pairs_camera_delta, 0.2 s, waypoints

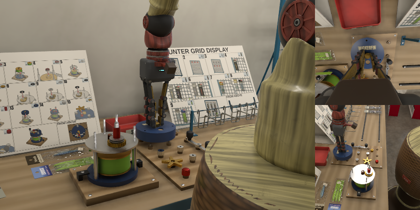R -5 42 938, -3 96 27, 88 -10 45, 19. Camera 385, 2 -96 -28

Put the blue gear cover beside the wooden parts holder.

position x=-1 y=+2 z=+0 rotation rx=+0.3 ry=+0.0 rz=+0.0 grip=-8
